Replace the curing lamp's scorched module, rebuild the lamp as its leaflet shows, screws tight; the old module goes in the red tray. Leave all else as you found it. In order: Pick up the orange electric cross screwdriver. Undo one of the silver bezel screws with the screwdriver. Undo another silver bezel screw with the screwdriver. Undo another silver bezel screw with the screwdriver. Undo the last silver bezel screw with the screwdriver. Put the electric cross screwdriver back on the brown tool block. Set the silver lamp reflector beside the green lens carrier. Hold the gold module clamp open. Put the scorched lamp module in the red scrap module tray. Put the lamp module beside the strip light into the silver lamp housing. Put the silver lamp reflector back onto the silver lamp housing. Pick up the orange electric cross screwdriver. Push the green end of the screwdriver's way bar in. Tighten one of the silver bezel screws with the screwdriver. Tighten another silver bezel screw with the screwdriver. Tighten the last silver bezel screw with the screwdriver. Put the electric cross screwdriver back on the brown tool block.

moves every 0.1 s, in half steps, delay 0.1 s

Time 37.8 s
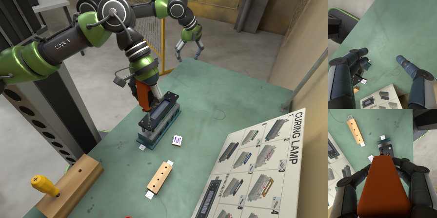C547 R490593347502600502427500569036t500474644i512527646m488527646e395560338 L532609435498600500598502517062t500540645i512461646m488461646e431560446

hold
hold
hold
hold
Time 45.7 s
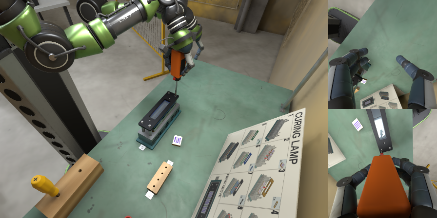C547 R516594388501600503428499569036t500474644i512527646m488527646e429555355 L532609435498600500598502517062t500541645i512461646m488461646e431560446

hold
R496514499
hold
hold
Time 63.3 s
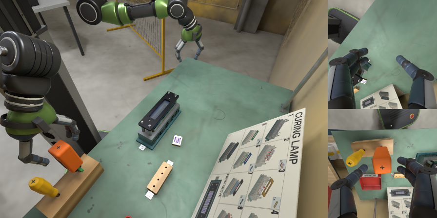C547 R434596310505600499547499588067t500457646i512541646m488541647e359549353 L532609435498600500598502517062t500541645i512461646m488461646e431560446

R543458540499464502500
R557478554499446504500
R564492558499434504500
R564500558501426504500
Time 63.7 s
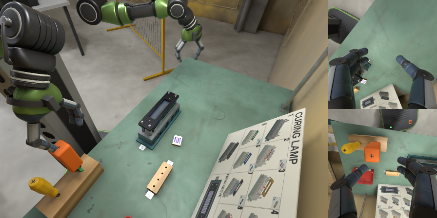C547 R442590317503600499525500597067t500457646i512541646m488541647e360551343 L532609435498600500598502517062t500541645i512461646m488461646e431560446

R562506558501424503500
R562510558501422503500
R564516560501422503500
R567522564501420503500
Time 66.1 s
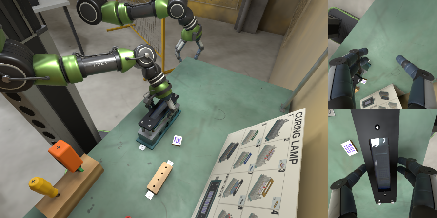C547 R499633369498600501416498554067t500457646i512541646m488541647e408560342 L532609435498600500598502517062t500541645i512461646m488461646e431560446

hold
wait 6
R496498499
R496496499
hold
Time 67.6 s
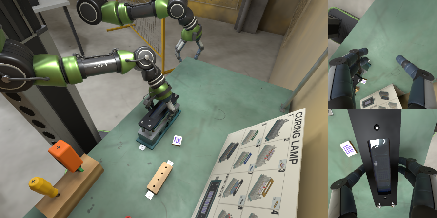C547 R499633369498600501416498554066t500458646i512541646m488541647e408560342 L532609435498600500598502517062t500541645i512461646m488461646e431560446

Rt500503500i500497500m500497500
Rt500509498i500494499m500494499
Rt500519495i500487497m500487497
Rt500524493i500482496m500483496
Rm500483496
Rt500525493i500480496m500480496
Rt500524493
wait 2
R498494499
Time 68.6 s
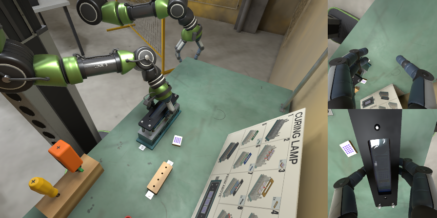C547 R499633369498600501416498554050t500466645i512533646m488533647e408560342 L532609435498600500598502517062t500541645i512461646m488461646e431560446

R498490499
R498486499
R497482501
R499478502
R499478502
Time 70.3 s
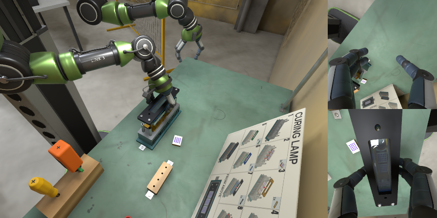C547 R499624369498600501416498554050t500466645i512533647m488533647e407560342 L532609435498600500598502517062t500541645i512461646m488461646e431560446

R498482499
hold
hold
hold
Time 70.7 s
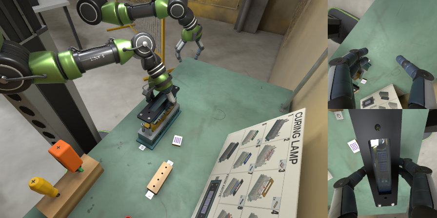C547 R499622369498600501416498554050t500466645i512533647m488533647e407560342 L532609435498600500598502517062t500541645i512461646m488461646e431560446

hold
R496490501
R491484501
R480484504
R465486509
R437490516
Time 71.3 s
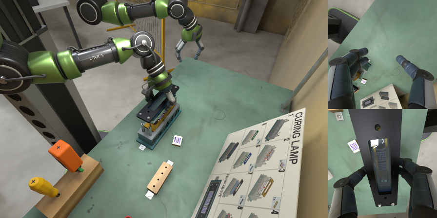C547 R498621369498600501416498554050t500466645i512533647m488533647e405560341 L532609435498600500598502517062t500541645i512461646m488461646e431560446

R409494523
R385500528
R375506531
R385528528
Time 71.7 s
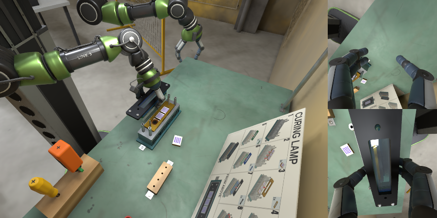C547 R484621373499600501416499554050t500466645i512533647m488533647e395560335 L532609435498600500598502517062t500541645i512461646m488461646e431560446

R403552523
R436580514
R461596508
R482606504
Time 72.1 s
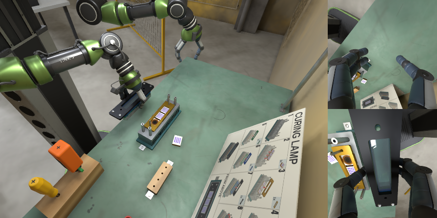C547 R470630376499600501416499554050t500466645i512533647m488533647e391560330 L532609435498600500598502517062t500541645i512461646m488461646e431560446

R491606501
R496590501
R496572501
R496550501
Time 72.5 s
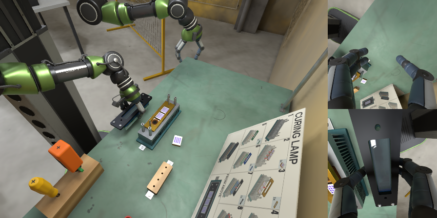C547 R469646377498600501416498554050t500466645i512533647m488533647e394560333 L532609435498600500598502517062t500540645i512461646m488461646e431560446

R498534499
R498520499
hold
hold
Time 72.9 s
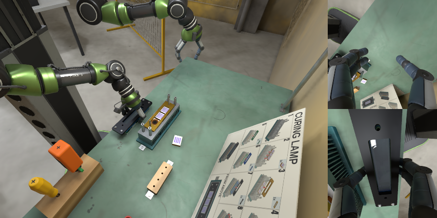C547 R469652377498600501416498554050t500466645i512533647m488533647e396560334 L532609435498600500598502517062t500541645i512461646m488461646e431560446

hold
hold
R498502499t500512498i500489498m500490498
Rt500501500i500500501m500500501
Rt500499500i500501500m500501500
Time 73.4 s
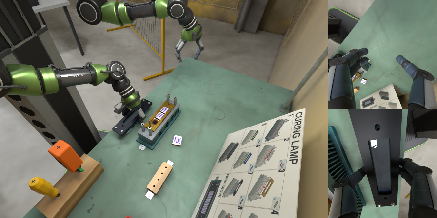C547 R469652377498600501416498554052t500465645i512535647m488535647e396560334 L532609435498600500598502517062t500541645i512461646m488461646e431560446

Rt500497500i500503500m500503500
Rt500497500i500503500m500503500
Rt500493500i500507500m500507500
Rt500491500
Rt500491500m500505499
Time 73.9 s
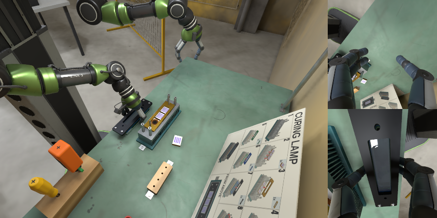C547 R469653377499600501416498554061t500461645i512539647m488539647e396560334 L532609435498600500598502517062t500541645i512461646m488461646e431560446

Rt500493500m500503499
hold
Rm500501500
Rt500500501i500500499m500499500
Rt500506500i500497499m500496500
Rt500510500i500493500m500493500
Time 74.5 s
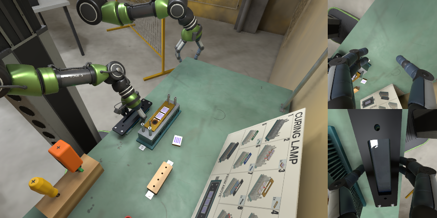C547 R469653377499600501416498554071t500454645i512542647m488543646e396560334 L532609435498600500598502517062t500541645i512461646m488461646e431560446

R497500501t500514499i500491500m500491500
Rt500499500i500502500m500502500
hold
Rt500492501i500506500
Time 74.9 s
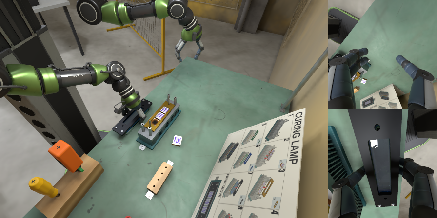C547 R469653377499600501416498554055t500463645i512536647m488536646e396560334 L532609435498600500598502517062t500540645i512461646m488461646e431560446

Rt500494500
Rt500496500
Rt500497500
hold
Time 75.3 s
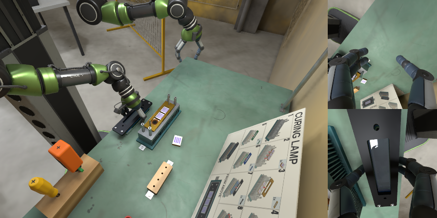C547 R469653377499600501416498554069t500455645i512541647m488541646e396560334 L532609435498600500598502517062t500541645i512461646m488461646e431560446

hold
R498478499t500504500i500495500m500495500 L485500476500504500500
R498452499t500505500 L471504450500512500500
R498418499i500495500m500495500 L454506414500522500500
R496398494t500505500i500496500m500497500 L441508389500532500500
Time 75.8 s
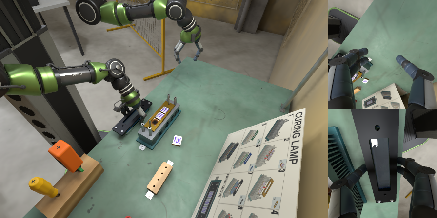C547 R469647377498600501416498554061t500459645i512537647m488537646e394560333 L529610429498600500599502513062t500541645i512461646m488461646e429560446

R489396482500502500500t500501500i500499500m500499500 L432510373500540500500
R479408463500506500500t500507499i500495499m500495499 L428510367498546499500
R465426437500514500500t500503500i500499500m500499500 L428510365498550499500
R452440413500524500500t500506500i500495500m500496500 L428510367498552499500
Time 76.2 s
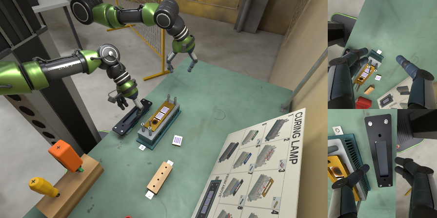C547 R467632372499600501417498556052t500464645i512534646m488534646e388559328 L519611409498600501599502490062t500540645i512461646m488461646e425560447

R450448394500530500500t500500501i500501501m500501501 L428512365497552501500
R454450382500534500500i500501500 L428512365497552501500
R471452376500530500500t500498500 L427512364497550501500
R488452375497524501500m500501500 L428514367497548501500
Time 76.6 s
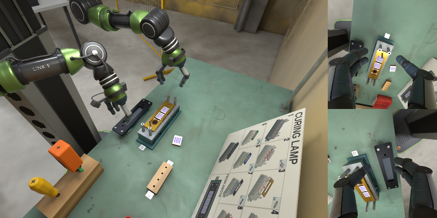C547 R460624355499600502428498569053t500465646i512534647m488534647e374555323 L509613388499600501593502463062t500540645i512461646m488461646e425560447

R507452375497516501500 L437528383498538499500
R519454379 L449544404498528499500
R524460394 L465566435
R524468413 L477582462499508502500
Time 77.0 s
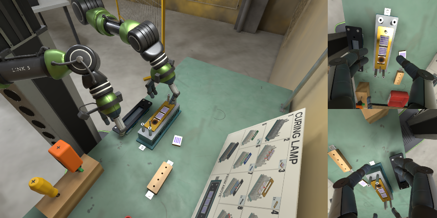C547 R462617336498600502433497574054t500464645i512535646m488535647e367554333 L500619371499600501585502447062t500541645i512461646m488461646e427560443

R517480445 L489590482
R509490469 L494588494
L496574499
L497556501498500499500
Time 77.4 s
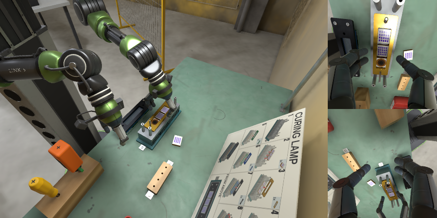C547 R464615329498600502433498574054t500464645i512535646m488535647e367554338 L499633369498600502584503446063t500541645i512461646m488461646e429560441

L497532501
R497498501
hold
hold
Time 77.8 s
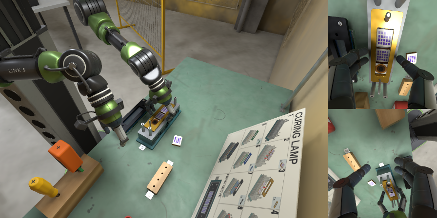C547 R464615329498600501433498574054t500464645i512535646m488535647e367554338 L499637369498600501584502446062t500541645i512461646m488461646e430560441

L499500502
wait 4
R499498504
L500498500
hold
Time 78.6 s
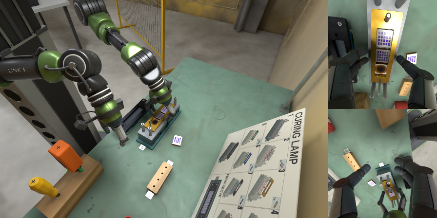C547 R464615329498600501433498574054t500464645i512535646m488535647e367554337 L499637369498600501584502446062t500541645i512461646m488461646e430560441

R499500502
L499500502
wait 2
Lt500496500i500504500m500504500
Lt500495500i500505500m500505500
Li500505500m500505500
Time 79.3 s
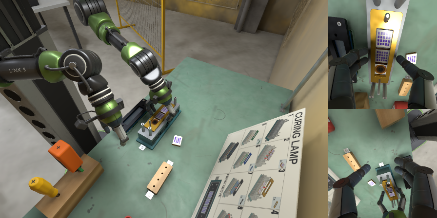C547 R465615329498600501433498574054t500464645i512535646m488535647e368554337 L499637369498600501584502446060t500539645i512462647m488462647e430560441

Lt500495500i500505500m500505500
Lt500495500i500505500m500505500
Li500505500m500505500
Lt500496500i500505500m500501500
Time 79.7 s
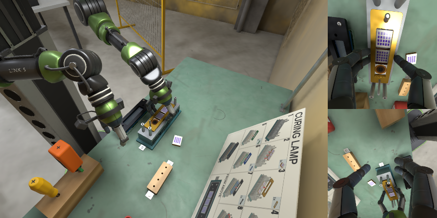C547 R465615329498600501433498574054t500464645i512535646m488535647e368554337 L499637369498600501584502446048t500533645i512467647m488467647e430560441

Lt500499500i500501500
Lt500493499i500505499m500506499
Lt500487497i500510498m500511498
Lt500482495i500514497m500514497
hold
Li500515497m500515497
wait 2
L497484501t500483496
L497470501
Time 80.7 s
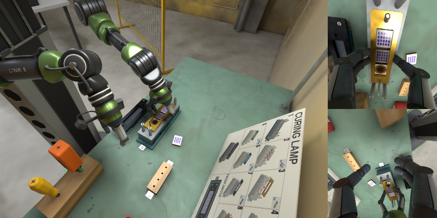C547 R465615329498600501433498574054t500464645i512535646m488535647e368554337 L499637369498600501584502446044t500530645i512469647m488469647e430560441

L497456501
L497450501
L497448501
L497448501
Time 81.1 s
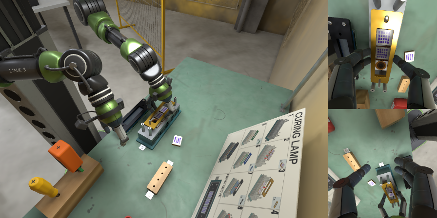C547 R465615329498600501433498574054t500464645i512535646m488535647e368554337 L499631369498600501584502446044t500531645i512469647m488469647e429560442

L497446501
R501498504 L499444502
R514498520500496500500 L501444504
R531500538500494500500 L503448510
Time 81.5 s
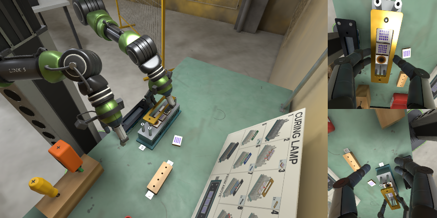C547 R465615329498600501433498574054t500464645i512535646m488535647e368554337 L499624369499600501584502446044t500531645i512469647m488469647e428560443

R557502562500486500500 L510456525500494500500
R575502583501480498500 L521466543500488500500
R589502597501476498500 L534470571500478500500
R595502605501472498500 L545472596500468500500
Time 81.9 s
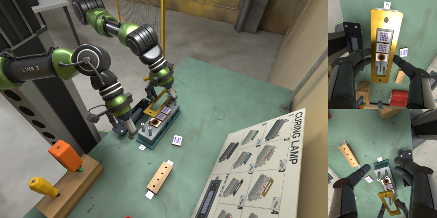C547 R473615338498600501427498569054t500464645i512535646m488535647e378558334 L501617373498600501586502449044t500531645i512469647m488469647e427560444

R595504605500472500500 L550474611500460500500
R590510601500472500500 L553476616500454500500
R572526584502480501500 L553482616503452499500
R554544563503486499500 L552488613503450499500
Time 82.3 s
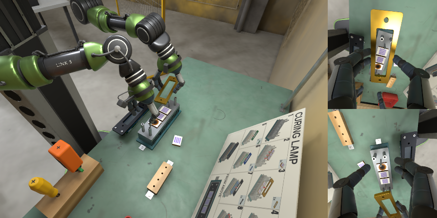C547 R488617354498600500418498557054t500464645i512535646m488535647e394560337 L509613389498600500595502468044t500531645i512469647m488469647e424560447

R533566539 L552496611503450499500
R516578520 L552502611500450500500
R506578508 L555508616501452498500
R499568502500500500500 L556514619501456498500
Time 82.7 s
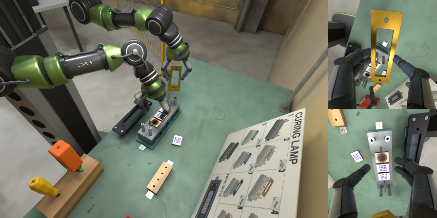C547 R494627361498600501416498554054t500464645i512535646m488535647e400560339 L518613407498600499600502494044t500531645i512469647m488469647e424560447

R497554501 L551514609503464499500
R497540501 L542512591502472501500
R497524501 L526508558
L512504532
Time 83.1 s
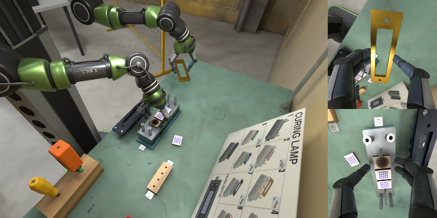C547 R494635361498600501416498554054t500464645i512535646m488535647e402560339 L525616423498600499599502514044t500531645i512469647m488469647e426560446

hold
hold
R496500499 L498496499
hold
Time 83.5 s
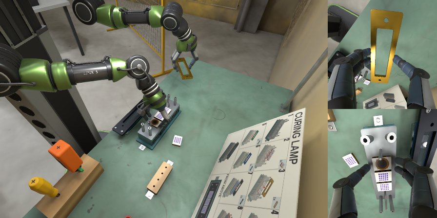C547 R494636361498600501416498554054t500464645i512535646m488535647e402560339 L526616426498600499599502516044t500531645i512469647m488469647e427560446

hold
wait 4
R499498497 L496496499
hold
hold
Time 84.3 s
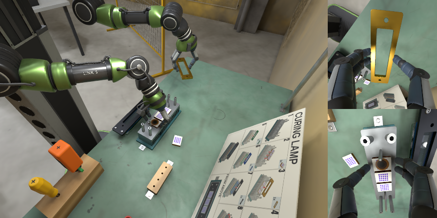C547 R494636361498600501416498554054t500464645i512535646m488535647e401560339 L526616426498600500599502516044t500531645i512469647m488469647e427560446

hold
Rt500504500i500496500m500496500
Rt500505500i500495500m500495500
Rt500505500m500495500
Rt500505500i500495500m500495500
